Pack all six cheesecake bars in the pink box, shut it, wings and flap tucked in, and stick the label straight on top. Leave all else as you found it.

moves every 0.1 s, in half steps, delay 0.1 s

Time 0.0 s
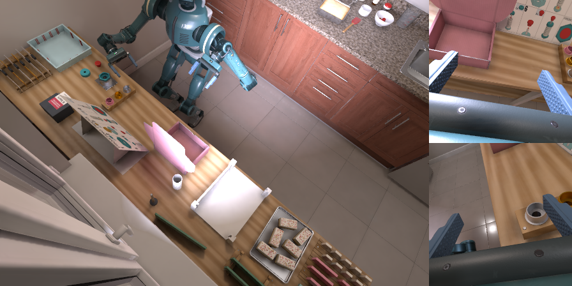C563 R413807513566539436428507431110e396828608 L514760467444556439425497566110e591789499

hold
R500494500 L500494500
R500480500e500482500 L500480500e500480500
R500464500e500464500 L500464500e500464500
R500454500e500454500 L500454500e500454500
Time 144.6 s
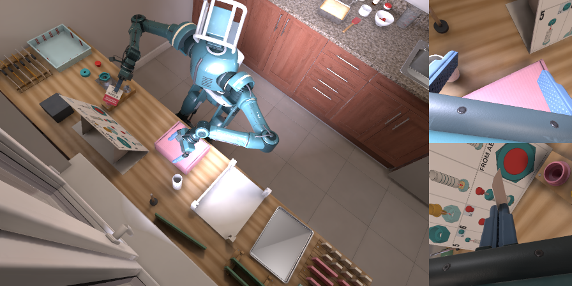C563 R408794464458564436482563575000e425774572 L488786377438576482472500596110e596749381

R589490425505492506500
R587492426504494505500
R586492428504494505500
R587492426505494506500
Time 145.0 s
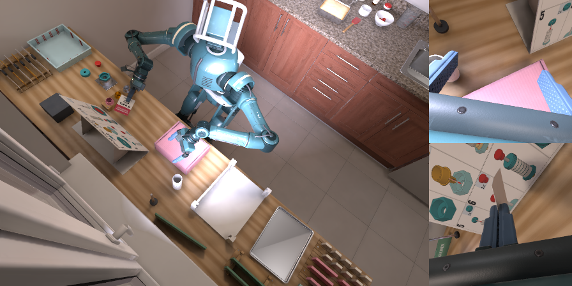C563 R426792448459565436476560577000e420781547 L488786377438576482472500596110e596749381

R589490425505492506500
R589490425505492506500
R586492428505494506500
R584492429505494506500
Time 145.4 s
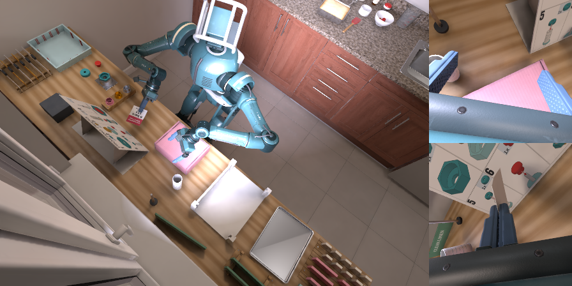C563 R444790432459566437470555578000e422782520 L488786377438576482472500596110e596749381

R569492442504494505500
R549494459
R527498479
R509500492500498500500
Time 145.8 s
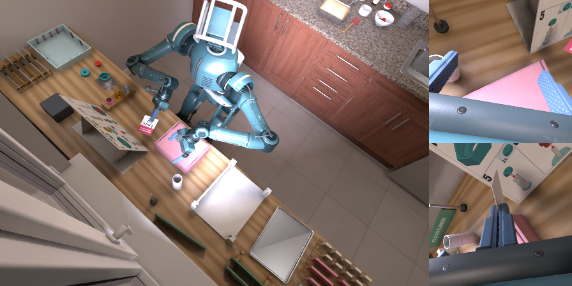C563 R459789419459567438465552578000e430780499 L488786377438576482472500596110e596749381

hold
hold
B500501500
B498504500
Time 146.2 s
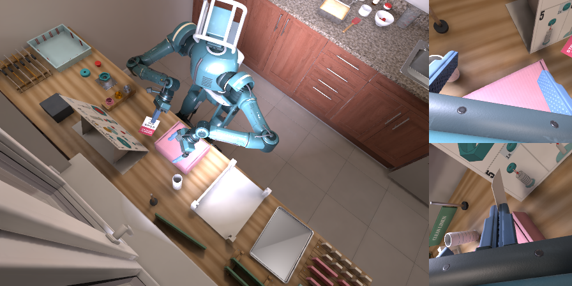C563 R459789418460567437465552578000e430780499 L488786377438576482472500596110e596749381

B494509500
B489516500
B485523500
B481528500
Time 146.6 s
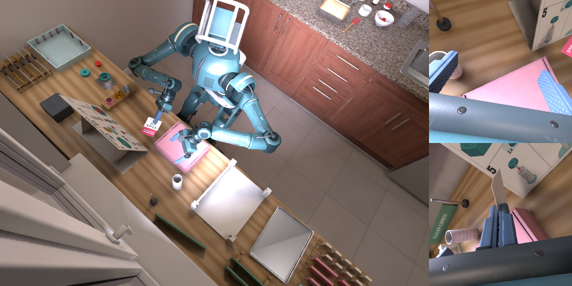C563 R463789417460567437465552578000e434780498 L491786376438577482472500596110e600749380

B479531500
B478534501
B477536501
B477535500
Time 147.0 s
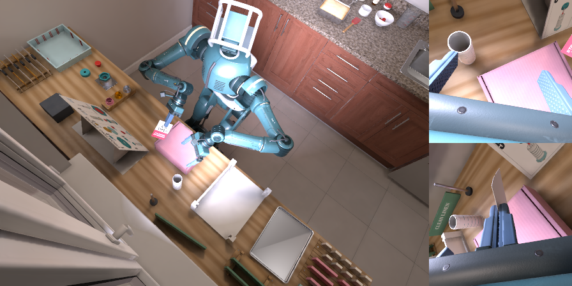C563 R481789412460567437465552578000e454780493 L509786371438576482472500596110e620749375

B479533500
B481530500
B483525500
B486520500
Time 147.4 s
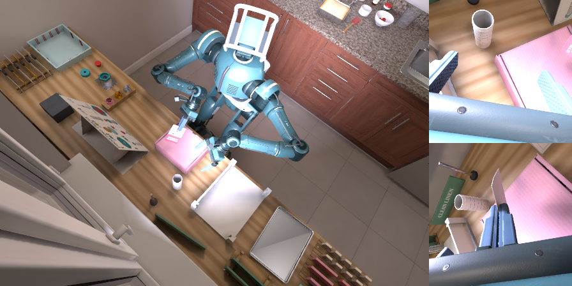C563 R497789408460567437465552578000e469780489 L525786367438576482472500596110e635749371

B491514500
B496507500
hold
hold
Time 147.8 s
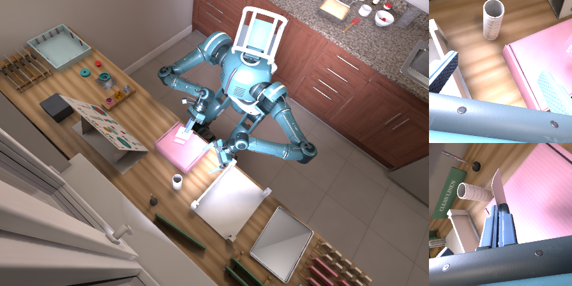C563 R503789406460567437464552578000e473780488 L531786365438576482472500596110e639749370

hold
hold
hold
hold
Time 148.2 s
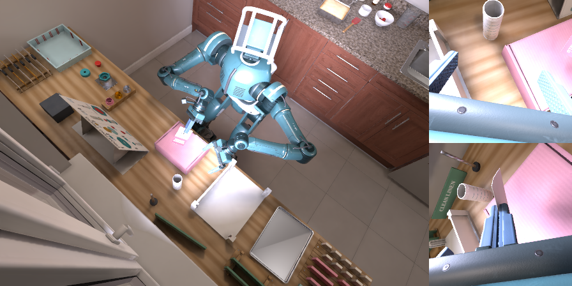C563 R502789407460567437464552578000e473780488 L530786366438576482472500596110e639749370

R500504500492504497500
R500508497483510493500
R500512497475516490500
R500512497471518488500
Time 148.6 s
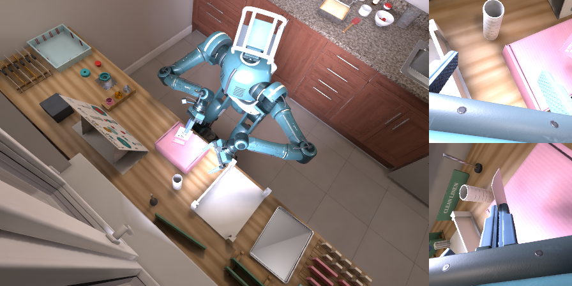C563 R502790406459564435468557576000e473782489 L531786366438576482472500596110e639749370

R500512497470520487500
R500512497470520487500
R502514499468518488500
R499514498468518488500
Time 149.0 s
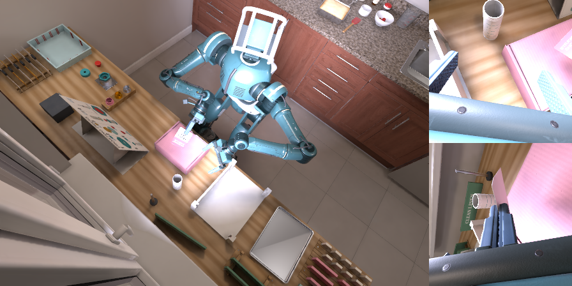C563 R502793406454552428486576563000e476791492 L531786366438576482472500596110e639749370

R499512498470520487500
R500512500468520485500
R502514499467520486500
R500514500468520488500
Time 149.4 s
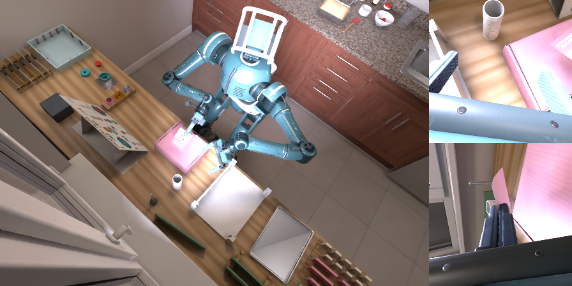C563 R502796406448539424502589545000e480799495 L531786366438576482472500596110e639749370

R499514498468518488500
R498518501471518488500
R506536510479512492500
R513556518490508495500
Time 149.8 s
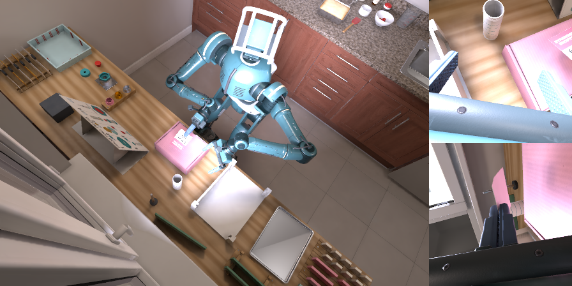C563 R502799406440527425515596523000e484807498 L531786366438576482472500596110e639749370

R513564518500504494500
R512558514509500492500
R508542509515500490500
R502524506518500487500
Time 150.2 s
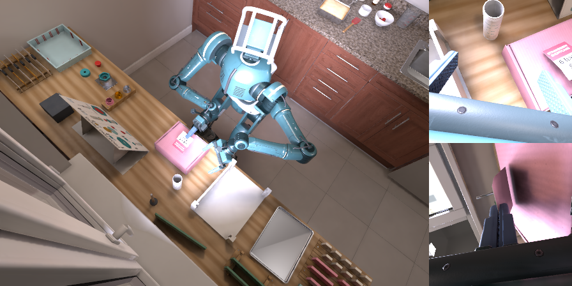C563 R504811409440530426519595523000e487811501 L531786366438576482472500596110e639749370

R500512500518500487500
R500510500518500487500
R500510500517500486500e499492487
R500508500517500486500
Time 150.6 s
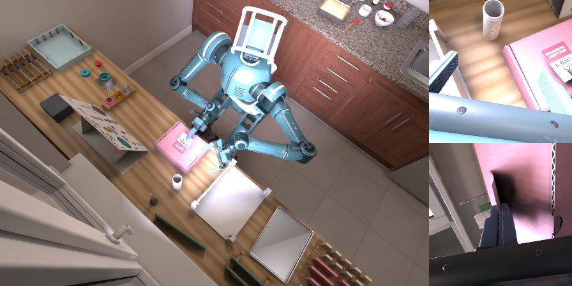C563 R505815410444546432529589536000e488811500 L531786366438576482472500596110e639749370

R499506498518500487500
R499504498519500486500
R499502498519500486500
R499502498518500487500
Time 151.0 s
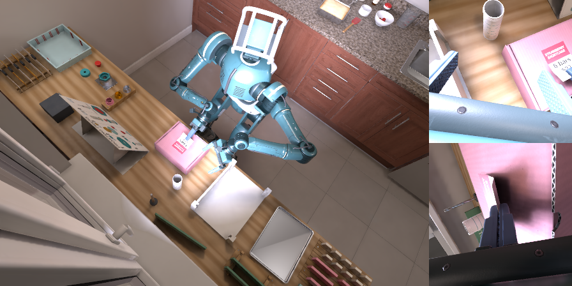C563 R505816409449559437537581546000e488810497 L531786366438576482472500596110e639749370

R499502498516500488500
R499504498515500487500
R499508498511500491500
R500512500506500495500
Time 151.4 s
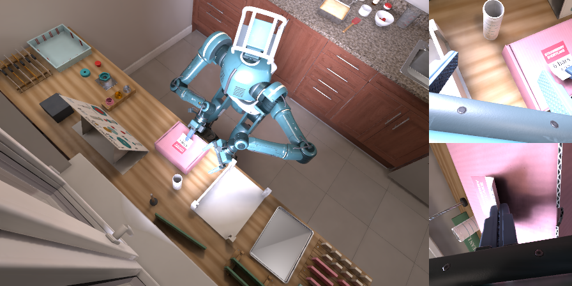C563 R505817409456572446545570556000e489808494 L531786366438576482472500596110e639749370

R500508500
hold
hold
hold
R500500500503500500512
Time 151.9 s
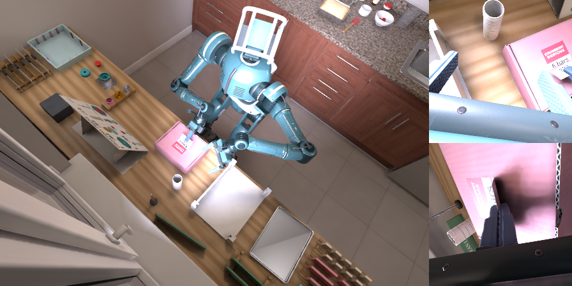C563 R504818409457573447546569556000e489809494 L531786366438576482472500596110e639749370

hold
R500498500500500500500
hold
R503498503
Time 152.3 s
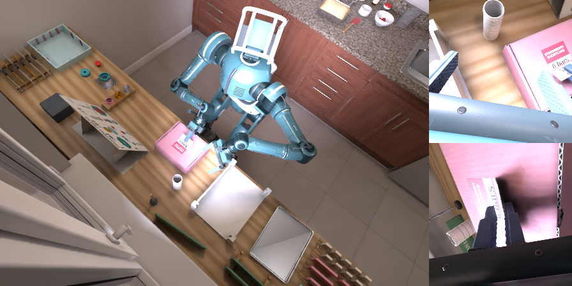C563 R504817409457573447546568557012e489808493 L531786366438576482472500596110e639749370

R507490508
R512480514
R514474519
R513476518
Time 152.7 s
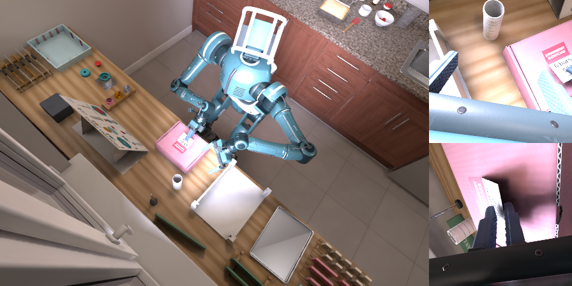C563 R506816410457573447546568557012e489808493 L530786366438576482472500596110e639749370

hold
R501496502
hold
hold
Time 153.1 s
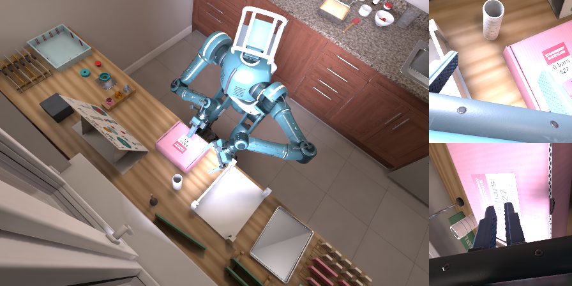C563 R507813413457573447546568557012e490808492 L531786366438576482472500596110e639749370

R492510494497500503488
R485522486495500504500
R486528491
R493526495498500501500
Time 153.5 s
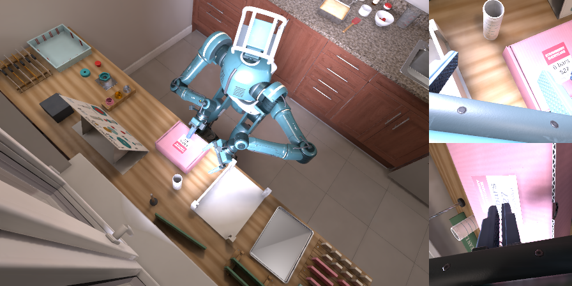C563 R506815411456572446545570556001e489808494 L531786366438576482472500596110e639749370

R497524500
R500522500
R500514500
R499512498
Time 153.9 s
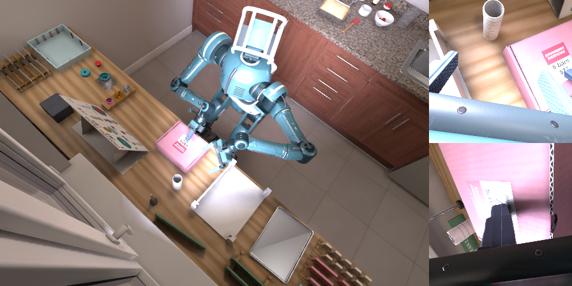C563 R505819411455570445544571555000e489810496 L531786366438576482472500596110e639749370

R496500493502500499500
R488490484
R475490469
R470498463
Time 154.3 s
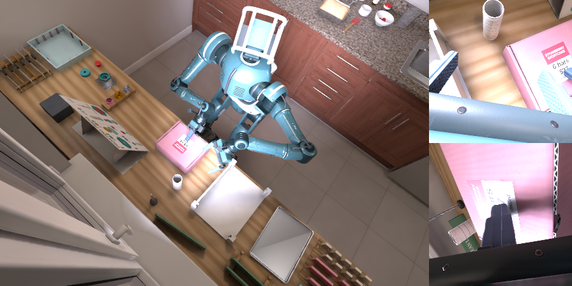C563 R503818409455571445545571555000e489808494 L531787366438576482472500596110e639749370

R479510473
R494516490
R502514499
R499512498
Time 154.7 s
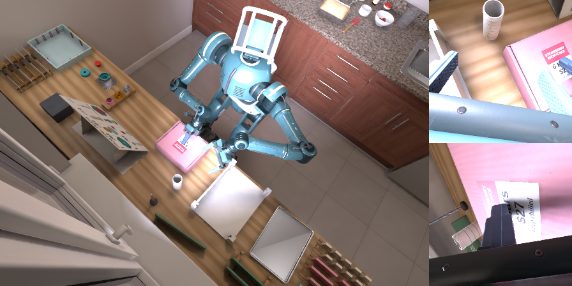C563 R499818404455570445545571554000e488808493 L531786366438576482472500596110e639749370

R496500493
R488490484
R475490469
R471498464
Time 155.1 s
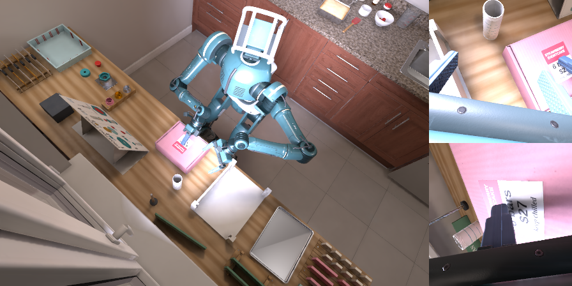C563 R498817402455571445545571555000e488806491 L531787366438576482472500596110e639749370

R480510475
R494518490
R500514500
R500514500
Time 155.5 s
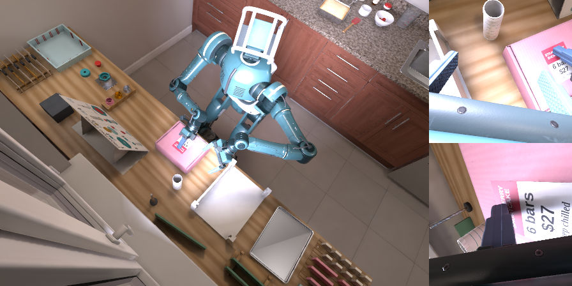C563 R494818398455570445545571554000e488805490 L531786366438576482472500596110e639749370

hold
hold
R498486501
R494458508504500499540
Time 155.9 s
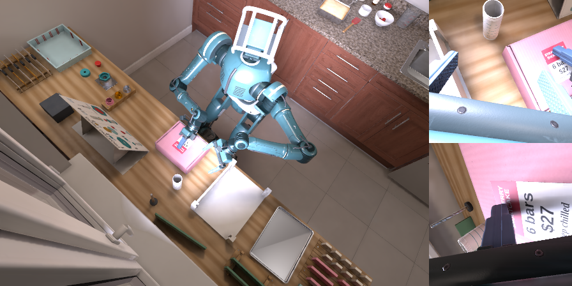C563 R494818398455571445545571555000e488805490 L531786366438576482472500596110e639749370

R477434528502500499540
R463428551500500500540
R450430565500500500540
R448430565500500500540
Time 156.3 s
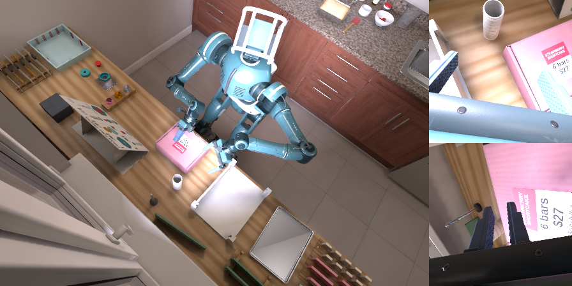C563 R487803407455571445545571555028e481801494 L531786366438576482472500596110e639749370

R448432565500500500540
R449434566500500500540
R460446554500500500540
R471464536501502502540
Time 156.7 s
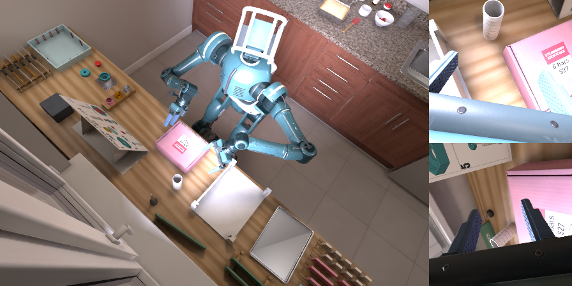C563 R478791419456570445544571555059e475797501 L531786366438576482472500596110e639749370

R485482519503502500540
R494494505500500500537
R500500500500500500500
hold
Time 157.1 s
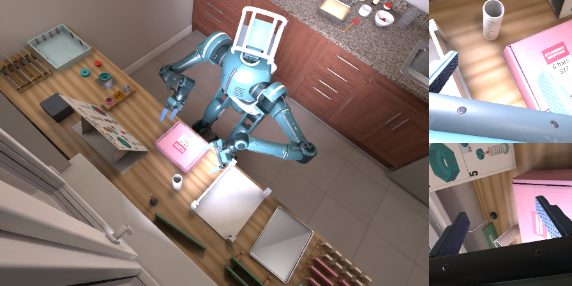C563 R476787422455571445544571555100e472795504 L531786366438576482472500596110e639749370

hold
R500500500
hold
hold
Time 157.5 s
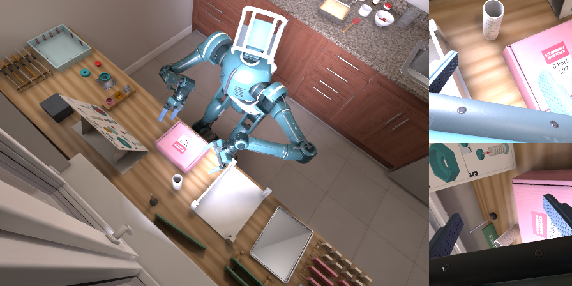C563 R476787422455571445544571555110e472795504 L531786366438576482472500596110e639749370

hold
hold
hold
hold
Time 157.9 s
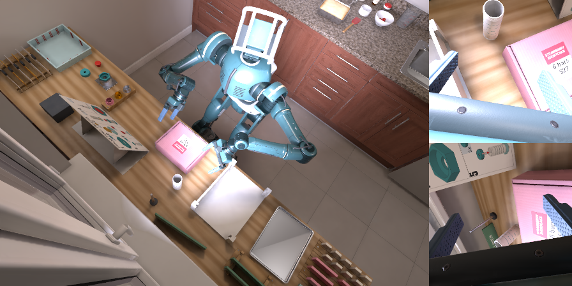C563 R476787422455571445544571555110e472795504 L531786366438576482472500596110e639749370

hold
hold
hold
hold
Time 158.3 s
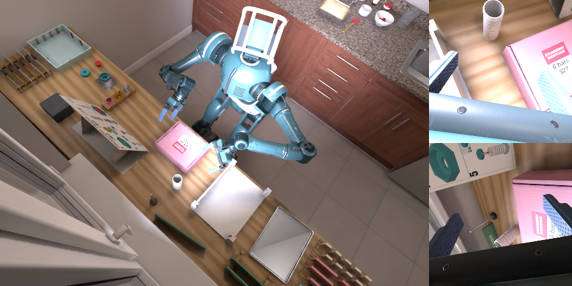C563 R476787422455571445544571555110e472795504 L531786366438576482472500596110e639749370

done
